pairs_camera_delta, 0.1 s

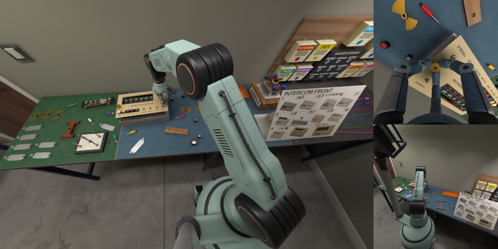R -138 -151 761, 0 50 86, -89 39 -23, 18, tips 0 -18 146, 14 8 145, -15 9 145. Base. Head -5 60. Camera 713, 0 -50 -87

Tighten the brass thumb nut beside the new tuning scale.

position x=+1 y=+0 z=+0 rotation rx=+0.0 ry=+13.9 rz=+23.6 grip=-15 thumb thumb_x=+0 thumb_y=+9 thumb_z=-4 index index_x=-11 index_y=-6 index_z=-6 middle middle_x=+11 middle_y=-8 middle_z=-6 | base forward=+0 left=+0 turn_left=+0.0 | head pan=-0.2 tilt=-0.2
